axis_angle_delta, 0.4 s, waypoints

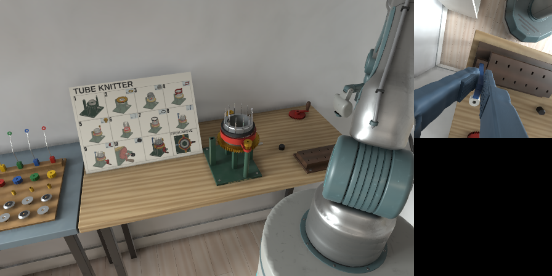R 508 -224 103, -2 0 -100, -29 96 1, 8. Base. Camera -370 258 727, 80 4 -60, 4 -100 -3

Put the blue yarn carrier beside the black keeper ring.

position: 0.0 0.2 1.9; rotation: 0.10 -0.37 -0.92 0.5; gripper: 0.0
base: 0.0 0.0 0.0
